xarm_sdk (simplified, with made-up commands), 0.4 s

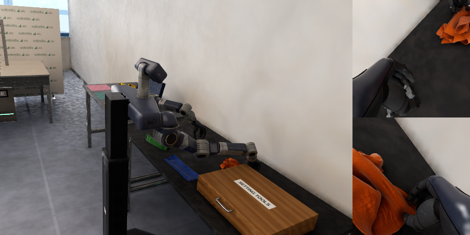R 718 -177 865, 0 0 -100, 87 49 0, 24, tips 15 27 124, 21 66 125, 4 65 125, -12 65 121, -27 69 110. L 512 151 983, -1 0 -100, -99 14 1, 32, tips 15 -24 124, 21 -70 125, 4 -71 126, -13 -71 122, -27 -73 110. Base. Camera -475 -1376 1799, 43 83 -35, 90 -43 8
right.set_servo_cartesian([718.1, -177.3, 865.0, 179.9, -0.1, 119.4])
right.set_gripper_position(213)
right.move_thumb(15.0, 26.7, 124.1)
right.move_index(20.9, 66.0, 125.0)
right.move_middle(4.2, 65.4, 124.9)
right.move_ring(-12.3, 65.3, 121.4)
right.move_little(-27.4, 68.6, 109.5)
left.set_servo_cartesian([512.3, 151.1, 982.8, 179.7, 0.1, -98.0])
left.set_gripper_position(281)
left.move_thumb(15.0, -23.6, 124.2)
left.move_index(20.9, -70.2, 125.3)
left.move_middle(4.0, -70.6, 125.5)
left.move_ring(-12.9, -70.6, 121.9)
left.move_little(-27.2, -72.6, 109.6)
base.move(0.0, 0.0, 0.0)

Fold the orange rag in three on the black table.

right.set_servo_cartesian([718.4, -177.1, 862.2, 180.0, -0.2, 119.5])
right.set_gripper_position(113)
right.move_thumb(15.0, 31.6, 124.1)
right.move_index(20.9, 59.6, 125.0)
right.move_middle(4.3, 58.7, 124.9)
right.move_ring(-12.3, 56.8, 121.4)
right.move_little(-27.5, 61.0, 108.9)
left.set_servo_cartesian([512.7, 151.0, 982.8, 179.7, 0.1, -98.0])
left.set_gripper_position(282)
left.move_thumb(15.2, -23.5, 124.2)
left.move_index(20.9, -70.1, 125.3)
left.move_middle(4.0, -70.7, 125.5)
left.move_ring(-12.9, -70.7, 121.9)
left.move_little(-27.1, -72.8, 109.6)
base.move(-0.1, 0.0, 0.0)
